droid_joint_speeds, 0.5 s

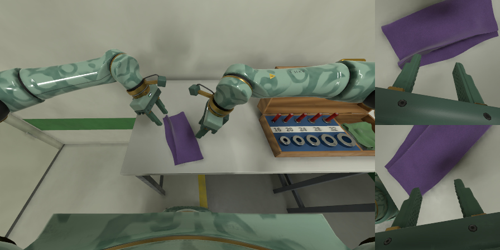R joints 98 35 -97 121 -118 77 -10, 404 -48 100, 6 31 -95, 97 -25 -2, 50. L joints 92 41 -89 104 -103 83 -70, 459 102 99, -10 -39 -92, -96 27 -1, 50. Torso joints 313. Base. Head 0 54. Camera 148 0 479, 58 0 -81, 0 -100 0

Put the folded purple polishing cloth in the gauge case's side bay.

[-0.07, -0.06, 0.03, -0.36, 0.41, -0.12, -0.99, 0.46, -0.20, 0.18, 0.12, 0.44, -0.30, -0.34, 1.02, 0.45, 0.000, 0.000, 0.000, 0.000, 0.00, 0.00]
